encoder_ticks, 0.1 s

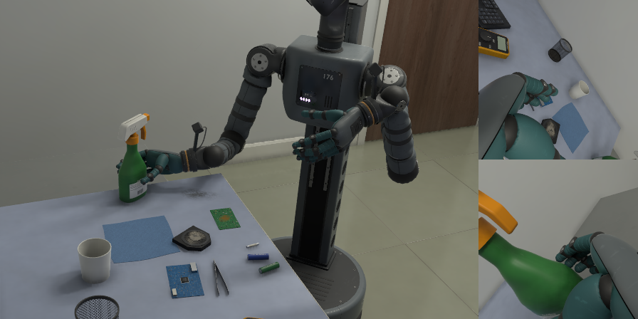R joints 11 13 -8 103 -57 -73 148, 522 -365 186, 93 -32 -19, -32 -95 0, 79, tips 15 0 124, 21 94 125, 4 94 125, -12 94 122, -28 96 107. L joints 55 22 -5 105 -118 89 -95, 516 73 418, 10 -96 -27, -95 -17 27, 96, tips 15 12 123, 21 -106 124, 4 -106 125, -13 -107 122, -28 -104 102. Torso joints 547. Camera 1826 418 1078, -82 -31 -48, -38 92 6
2173,2200,1961,3222,1395,1220,3726,79,15,0,124,21,94,125,4,94,125,-12,94,122,-28,96,107,2678,2301,1986,3247,710,3058,968,96,15,12,123,21,-106,124,4,-106,125,-13,-107,122,-28,-104,102,547

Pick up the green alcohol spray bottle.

2180,2198,1962,3213,1397,1223,3726,79,15,-1,124,21,93,126,4,94,125,-13,95,122,-28,95,106,2678,2301,1986,3247,710,3058,968,96,15,12,123,21,-106,124,4,-106,125,-13,-107,122,-28,-104,102,547
